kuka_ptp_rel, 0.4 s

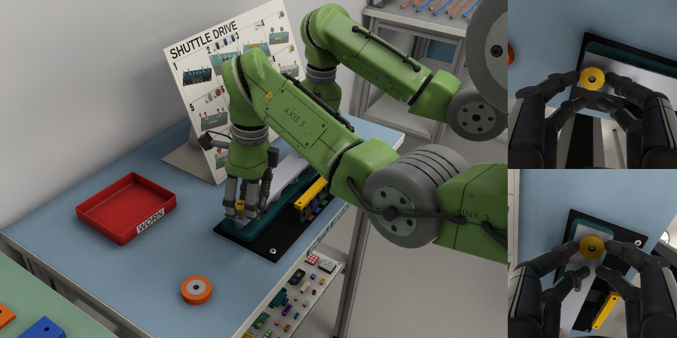R joints -4 -17 58 70 57 -144 -139, 465 -169 954, 0 0 -100, -94 -35 0, 30, tips 18 -23 147, 18 22 146, -18 11 147, -18 -11 147. L joints -16 -28 84 46 45 -126 166, 454 89 954, 0 0 -100, 26 -97 0, 28, tips 19 21 146, 18 -23 147, -18 -13 146, -18 14 146. Torso joints 809. Base. Camera 75 637 1530, 45 -67 -59, -82 -57 2

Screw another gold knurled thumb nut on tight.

R: GRIP(24.7)
R: SET_thumb({thumb_x 0.1, thumb_y 4.0, thumb_z -1.0})
R: SET_index({index_x 0.0, index_y -4.2, index_z -1.0})
R: SET_middle({middle_x 0.0, middle_y -4.7, middle_z -1.9})
R: SET_ring({ring_x 0.0, ring_y 4.7, ring_z -1.9})
L: GRIP(27.6)
L: SET_index({index_x 0.0, index_y -0.4, index_z -1.3})
L: SET_middle({middle_x 0.0, middle_y 4.9, middle_z 0.1})
L: SET_ring({ring_x 0.0, ring_y -4.6, ring_z 0.1})
